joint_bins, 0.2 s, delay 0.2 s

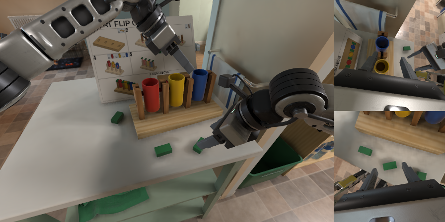R joints 52 60 -50 139 -109 79 24, 365 -142 65, 34 37 -86, 73 -69 -1, 68. L joints 90 10 -68 67 -79 76 -25, 519 -93 200, 3 -64 -77, -99 -11 5, 62. Torso joints 347. Base. Camera 124 -7 377, 74 -6 -67, -9 -100 0

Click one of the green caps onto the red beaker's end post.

128 128 128 128 128 128 128 157 127 162 130 177 123 125 166 144 128 128 128 128
